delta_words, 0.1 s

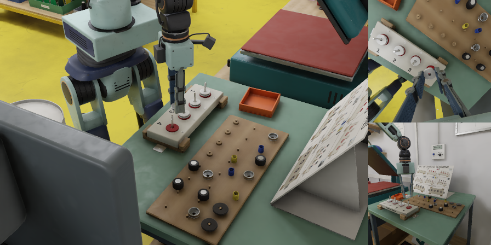R -27 650 941, 0 100 0, 33 0 -95, 29. Base. Camera 771, -1 61 79, 100 1 0

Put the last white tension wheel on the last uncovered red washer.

R left 6 down 4 near 2 close 5
